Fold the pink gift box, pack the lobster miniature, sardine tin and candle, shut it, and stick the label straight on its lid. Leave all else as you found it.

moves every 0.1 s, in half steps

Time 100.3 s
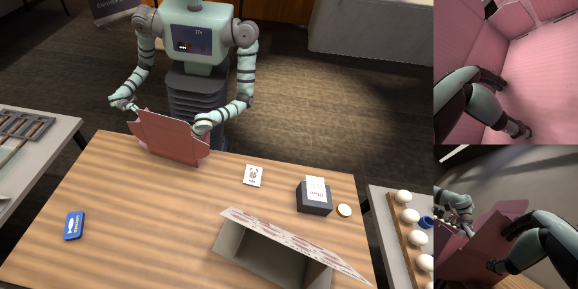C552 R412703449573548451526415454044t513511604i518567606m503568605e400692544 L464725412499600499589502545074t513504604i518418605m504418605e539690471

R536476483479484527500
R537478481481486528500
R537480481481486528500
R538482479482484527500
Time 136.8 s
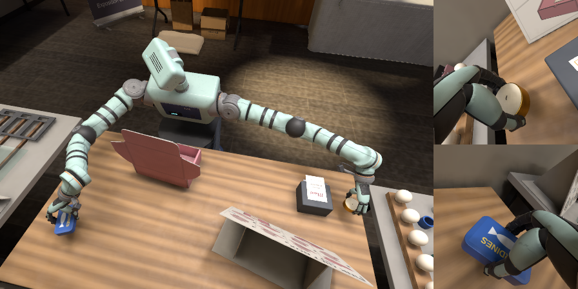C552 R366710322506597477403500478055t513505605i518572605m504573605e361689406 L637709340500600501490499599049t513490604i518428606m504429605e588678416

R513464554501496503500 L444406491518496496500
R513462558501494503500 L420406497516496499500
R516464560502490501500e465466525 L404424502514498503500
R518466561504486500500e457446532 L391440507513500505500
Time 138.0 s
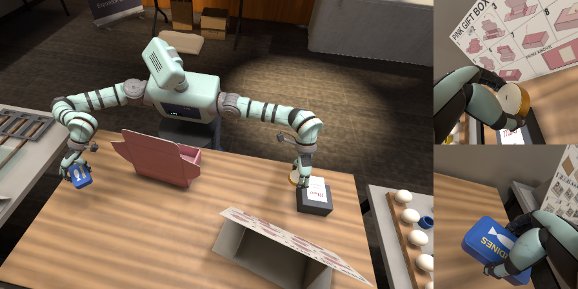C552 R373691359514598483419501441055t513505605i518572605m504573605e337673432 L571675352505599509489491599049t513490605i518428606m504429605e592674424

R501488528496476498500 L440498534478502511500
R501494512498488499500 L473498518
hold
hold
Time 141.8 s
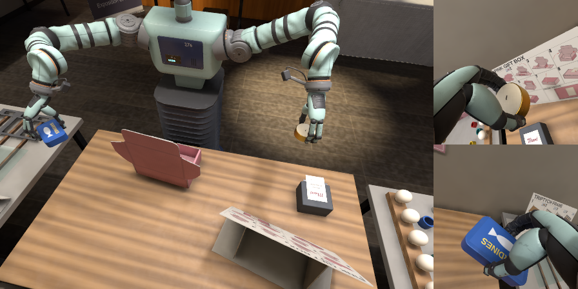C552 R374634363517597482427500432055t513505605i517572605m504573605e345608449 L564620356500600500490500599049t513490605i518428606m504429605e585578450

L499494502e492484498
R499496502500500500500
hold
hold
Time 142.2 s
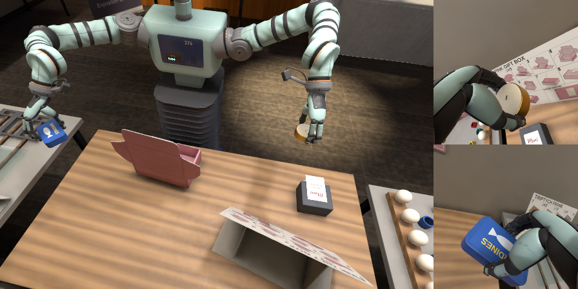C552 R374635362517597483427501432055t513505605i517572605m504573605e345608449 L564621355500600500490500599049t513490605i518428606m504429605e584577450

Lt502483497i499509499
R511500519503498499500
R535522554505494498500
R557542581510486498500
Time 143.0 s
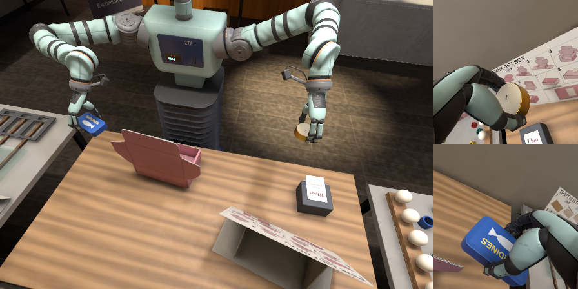C552 R393649386518598498448507415055t513505605i517572605m504573605e341610456 L564620356500600500490500599049t514490604i517427605m504429605e584577450

R573562576505452489500
R578568563502460483500 Lt500484498
R584574546496474482500
R587580527492486485500
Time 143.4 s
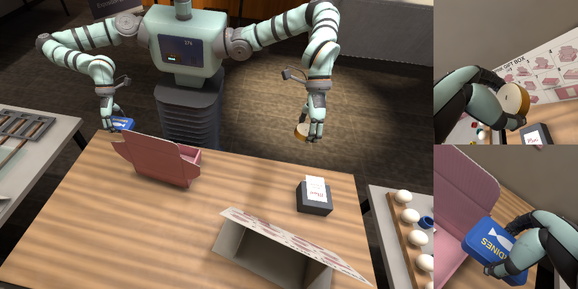C552 R411664399526596504475511404055t513505605i517572605m504573605e340622458 L564620356500600500490500599049t514490604i517427605m504429605e584577450

R586584513491496491500
R580590501492502498500
R573596490492506503500 Lt499483498
R562596485490508506500
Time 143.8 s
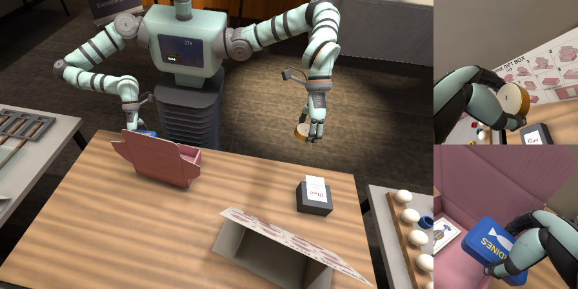C552 R426682399529596499476507403055t513505605i517572605m504573605e351642448 L564620355500600500490500599049t514490604i517428605m504429605e584577450

R548586482491508509500
R532566485494508508500
R514532494
hold
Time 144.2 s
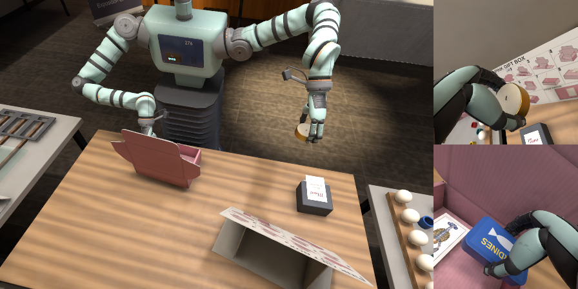C552 R436699395523597493470500404055t513505605i517572605m504573605e361655445 L564620355500600500490500599049t513490604i517428605m504429605e584577450

hold
hold
hold
hold
R498496499
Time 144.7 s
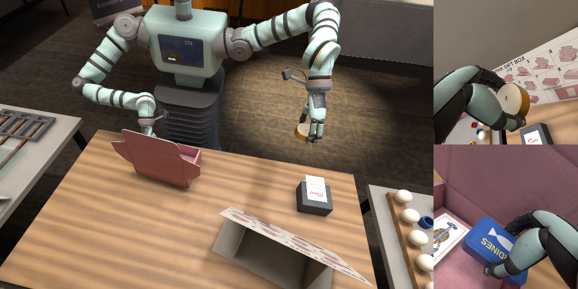C552 R435699395523597493470500405055t513505605i517572605m504573605e361655446 L564620355500600500490500599049t513490604i517428605m504429605e584577450

hold
hold
hold
R496520500
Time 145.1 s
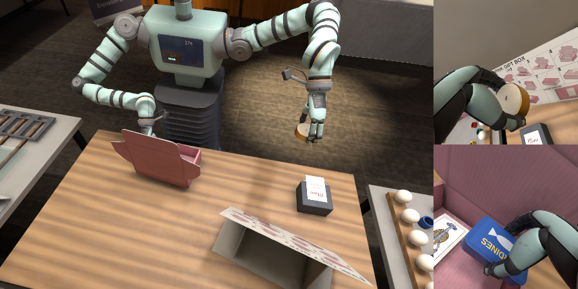C552 R435700394523597493470500404055t513505605i517572605m504573605e361655445 L564620355500600500490500599049t513490604i517428605m504429605e584577450

R494542495
R495548493
R494548495
R496550495
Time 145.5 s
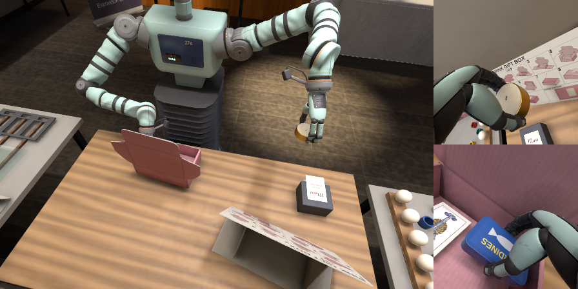C552 R434712393523597493470500405055t513505605i517572605m504573605e363659448 L564620355500600500490500599049t513490604i517428605m504429605e584577450

R496548494e510512503
R496540498
R498528499
R499522502
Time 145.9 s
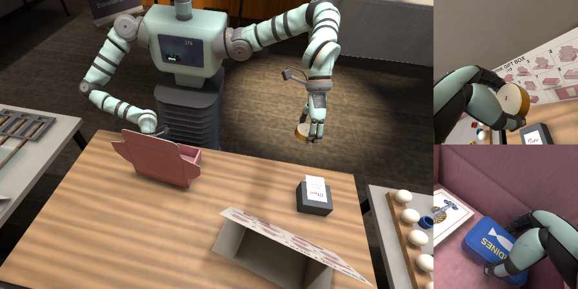C552 R434721392523597493470500404055t513505605i517572605m504573605e365662449 L564620355500600500490500599049t513490604i517428605m504429605e584577450

R499516502
R497506501
R496500503t501513500i500491500m499496499
Rt500504500i500497500m500499500
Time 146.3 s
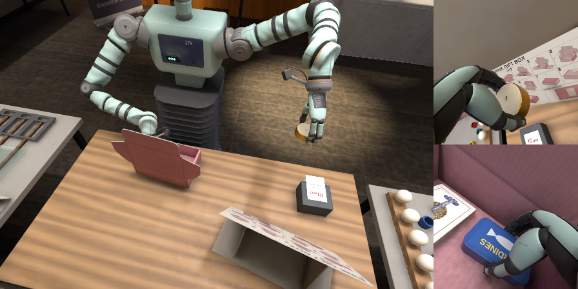C552 R434723392523597493470500404055t513504605i518572605m503573605e365663449 L564620355500600500490500599049t513490604i517428605m504429605e584577450

Rt500499500i500501500m500501500
Rt500499500i500501500m500501500
Rt500499500i500502500m500502500
Rt500498500i500502500m500503500
Rt500495500i500507500m500506500
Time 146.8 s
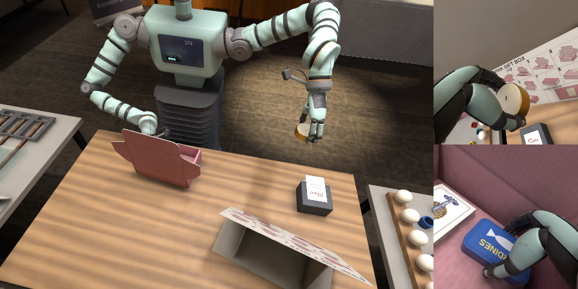C552 R434723392523597493470500404060t512502605i518574605m503575605e365663449 L564620355500600500490500599049t513490604i517428605m504429605e584577450

Rt500496500i500506500
Rt500498500
Rm500502500
R499496502m500502500
R499484502
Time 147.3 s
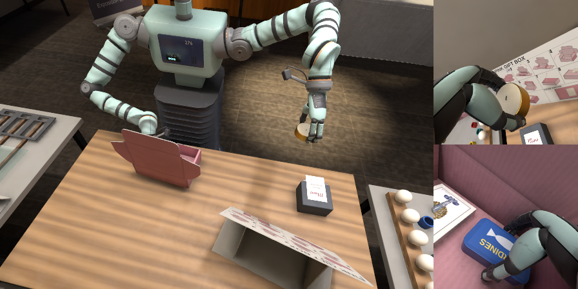C552 R434722392523597493470500405069t512498605i518580605m503580605e365663449 L564620355500600500490500599049t513490604i517428605m504429605e584577450

R500468504m500502500
R501442507e489478490
R503420513e485470486
R503410513m500499500e486468484
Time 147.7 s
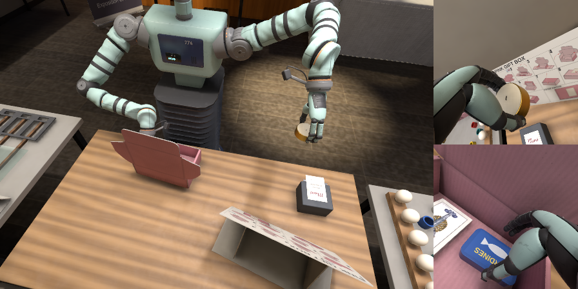C552 R434711393523597493470500405070t512498605i518580605m503581605e363659448 L564620355500600500490500599049t513490604i517428605m504429605e584576450

R501416512
R501446507
R501480503
R499496502
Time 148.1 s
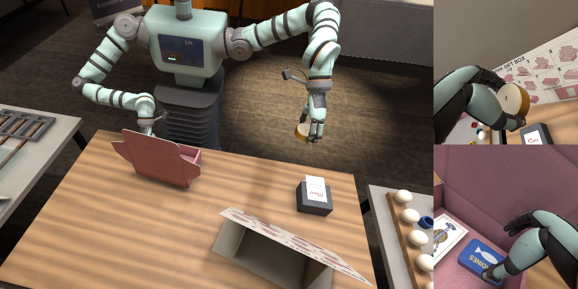C552 R435700394523597493470500405069t512498605i518580605m503580605e361655446 L564620355500600500490500599049t513490604i517428605m504429605e584576450

hold
R498494504 L492500507499504502500
R495480511500506500500 L458520525498522508500
R492462516501510503500 L421540545497542514500
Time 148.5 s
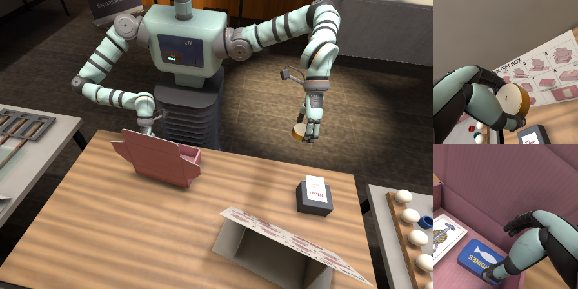C552 R434698395523597493469500405069t512498605i518580605m503580605e361655446 L560622357497600499497501600049t513490604i517428605m504429605e587580451

R489454517501512503500 L402550551494552515500e556626495
R487452516503512504500 L397554551491552513500e539616491
R484450514503510504500 L397556551491550509500e520582492
R480448512503506504500 L396556550490548506500
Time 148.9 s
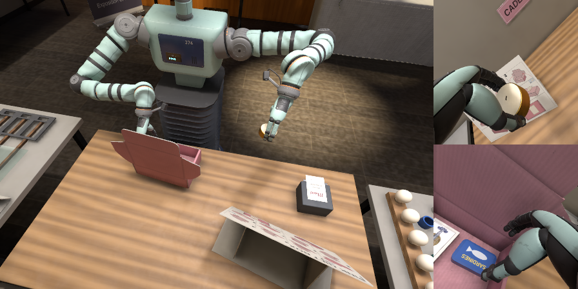C552 R432688398520598492461501408069t512498605i518580605m503580605e360652444 L539635368488599496534507594049t513490604i517428605m504429605e596603449

R477448510502504505500 L394556549489546503500
R478446509504504506500 L397556548490544502500e496556469
R476448508505500507500 L397558546494542499500e492574455
R473450504504498506500 L397558543495540497500
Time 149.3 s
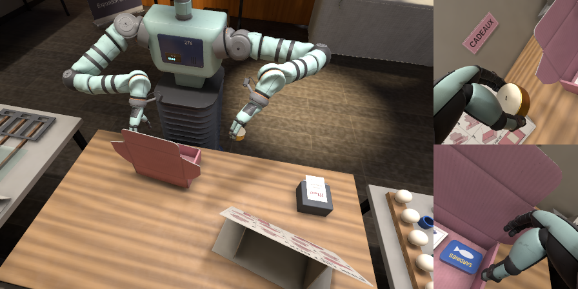C552 R427677400516599494459501409069t512498605i518580605m503580605e358644442 L517648378486599494562513577049t513490604i517428605m504429605e595616443

R470450501504496505500 L395558543495538497500
R468452501507494504500 L394558544495536497500
R463454501508492502500 L394558544496532495500
R462456499506492501500 L395558543498530495500e432588436
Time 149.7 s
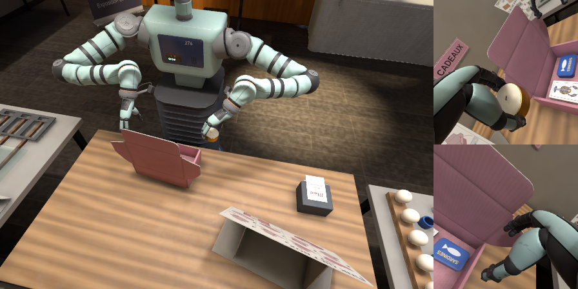C552 R420667400513599499463504407069t512498605i518580605m503580605e352635443 L494661387488599494581514558049t513490604i517428605m504429605e586634429

R460462495504492497500 L395556543500530496500e421584439
R455468491500494496500 L396556541500530496500e416574445
R454478485495498493500 L397556539501528494500e408566451
R454484481490500493500 L395554538504526493500e403558457
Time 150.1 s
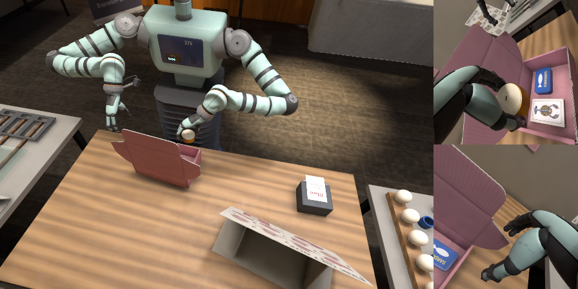C552 R411660397517599500467506406069t512498605i518580605m503580605e345632452 L471675396491600496592510538049t513490604i517428605m504429605e567650417

R456492477489500495500 L397554539504526493500e399550464
R458498476491498495500 L397556539504528493500e396542471
R462502478494498495500 L398558537506530492500e395536477
R467502481494498495500 L406560535506532492500e399530486
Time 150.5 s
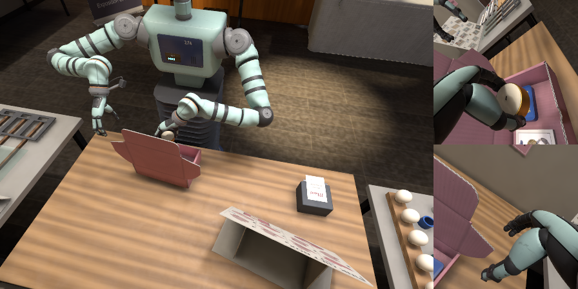C552 R401660392521598494468501405069t512498605i518580605m503580605e341635460 L449688404498600501598502518049t513490604i517428605m504429605e544660410

R472502484496496495500 L430562527500534496500
R480502487496496498500 L457558518496532500500
R492500494 L482536509497518501500
L499510502499506502500
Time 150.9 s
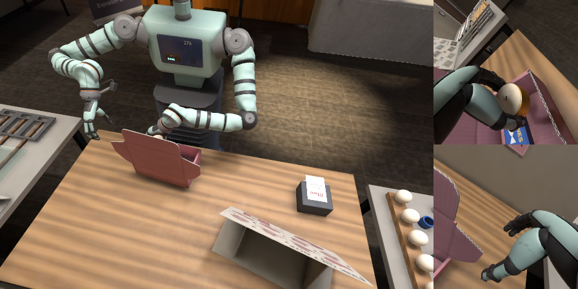C552 R396661389523597493470500404069t512498605i518580605m503580605e340636464 L437699409501600501600499497049t513490604i517428605m504429605e533664411

R504496502500500500500 L504498500i501508500m500508499
hold
hold
hold
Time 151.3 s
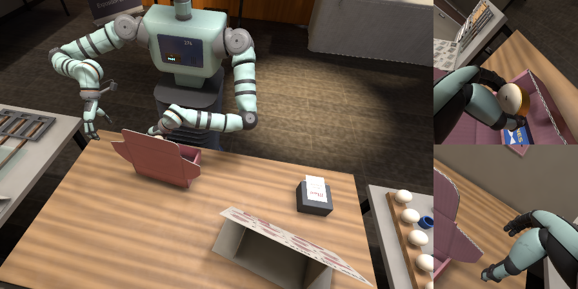C552 R396661389523597493470500404069t512498605i518580605m503580605e340636464 L437700408500600500600500496049t513490604i518428605m504429605e533665411

R505496503 L503498499
R507496504 L505498498
hold
R504498502
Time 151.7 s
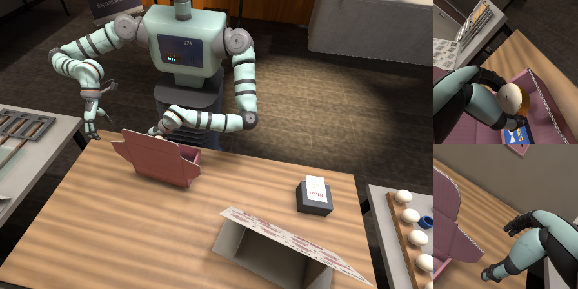C552 R397661389523597493470500405069t512498605i518580605m503580605e340636464 L438700408500600500600500496049t513490604i518428605m504429605e533664411

hold
hold
L503518504
L504542502
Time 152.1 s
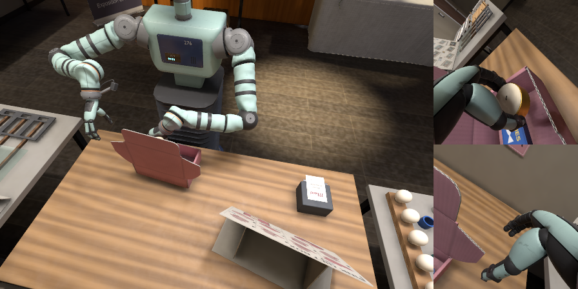C552 R397661389523597493470500404069t512498605i518580605m503580605e340637464 L438703408500600500600500496049t513490604i518428605m504429605e533665412

R504496502 L504550502
L504550502
L503552504
L501550503
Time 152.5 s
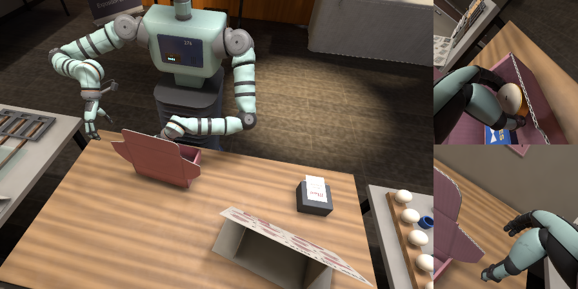C552 R397661389523597493470500404069t512498605i518580605m503580605e340637464 L438715408500600501600500496049t513490604i518428605m504429605e533670416

L502540501
L502528501
L504520502
L502516501
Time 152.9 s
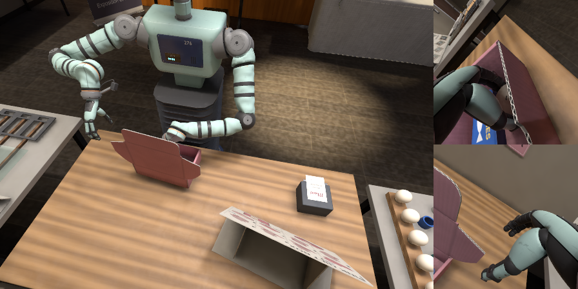C552 R397661389523597493470500404069t512498605i518580605m503580605e340637464 L438722408500600501600500496049t513490604i518428605m504429605e533673419

L502508501
Lt501487498i499507500m500506499
Lt500496500i500502500m500502500
Lt500501500i500499500m500499500
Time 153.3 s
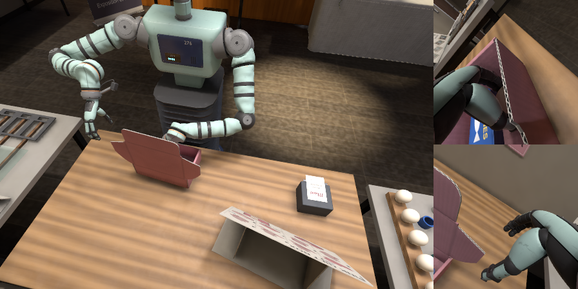C552 R397661389523597493470500404069t512498605i518580605m503580605e340637464 L438723408500600500600500496050t513491604i518427605m504429605e533673419

Lt500501500i500499500m500499500
Lt500501500i500498500m500498500
Lt500502500i500497500m500498500
Lt500507500i500494500m500494500
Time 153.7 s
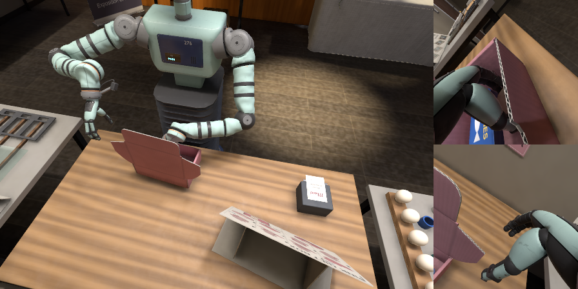C552 R397661389523597493470500404069t512498605i518580605m503580605e340637464 L438723408500600500600500496055t513493605i518424605m504426605e533673419

Li500496500m500496500
Li500499500
hold
L501496503
L501484503
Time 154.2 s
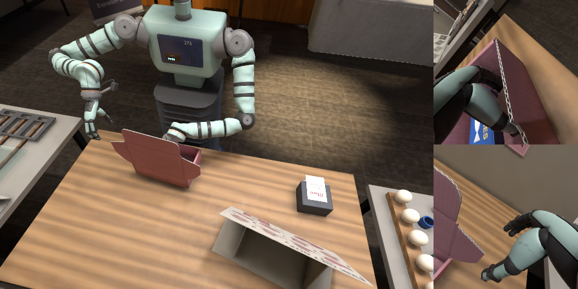C552 R397661389523597493470500404069t512498605i518580605m503580605e340637464 L438723408500600500600500496064t513499605i518422605m504423605e533673419

L502468501
L502442501
L502420501e504474475
L502410501e501468471
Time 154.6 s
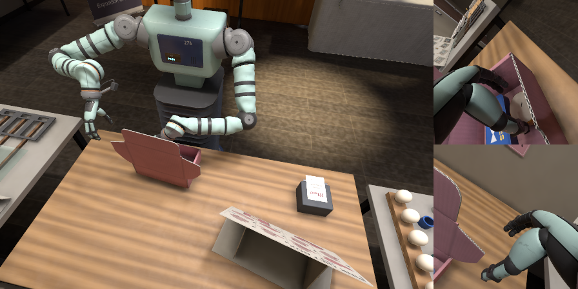C552 R397661389523597493470500404069t512498605i518580605m503580605e340636464 L438711408500600500600500496064t513499605i518422605m504423605e533669416

L501414503e499466468
L501446503e498476479
L502482501e499492493
hold
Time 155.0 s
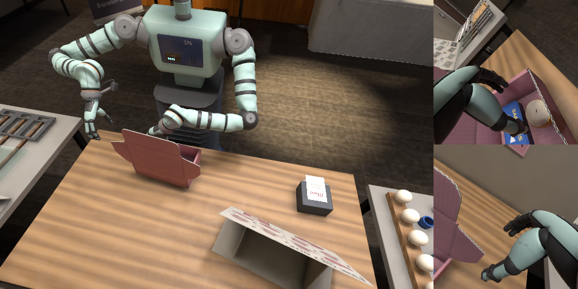C552 R397661389523597493470500404069t512498605i518580605m503580605e340636464 L438700408500600500600500496064t513499605i518422605m504423605e533665411

L504498502
R502494501t500502500i500497500m500497500 L506496501t500499500i500502500m500501500
R500486491t501503500i500498500m500499500 L524492492t500495500i499503500
R499478484498498499500t501508501i500495501m500497500 L544490484t500498500i500502500m500502500
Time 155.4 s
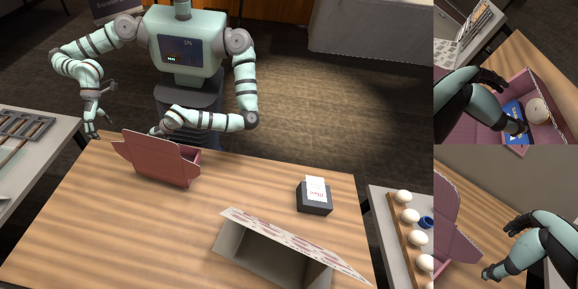C552 R396660388523597493470500404066t512500605i518578605m503579605e340636463 L440699407500600500600500496062t513498605i518424605m504423605e535664411

R500476482t500503500i500497500m500497500 L555488481t500497500i500502500
R499478484497498501500t500502500m500499500 L556488479t500492500i500506500m500504499
R498482486497496501500t500506500i500496500m500498500 L554486478t500499500i500501500m500501500
R499484488498496499500t500502500i500498500m500495500 L552484477t500494500i500504500m500502500
